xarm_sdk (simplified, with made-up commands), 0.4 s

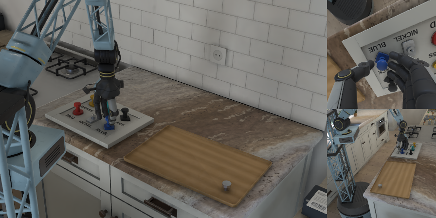R 668 -43 985, -1 0 -100, 73 68 -1, 38, tips 0 -32 176, 30 28 178, 0 29 178, -30 29 178. Camera -863 -718 1913, 85 25 -47, 29 -96 2
arm.set_servo_cartesian([668.2, -43.5, 985.2, -179.6, -0.1, 132.9])
arm.set_gripper_position(209)
arm.move_thumb(0.0, -31.9, 175.9)
arm.move_index(30.3, 28.2, 177.6)
arm.move_middle(0.0, 28.9, 178.4)
arm.move_ring(-30.3, 28.7, 177.9)

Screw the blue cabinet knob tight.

arm.set_servo_cartesian([669.7, -43.8, 985.2, -179.9, 0.0, 183.0])
arm.set_gripper_position(207)
arm.move_thumb(0.0, -31.6, 175.8)
arm.move_index(30.3, 27.7, 177.6)
arm.move_middle(0.0, 28.7, 178.4)
arm.move_ring(-30.3, 28.5, 178.0)
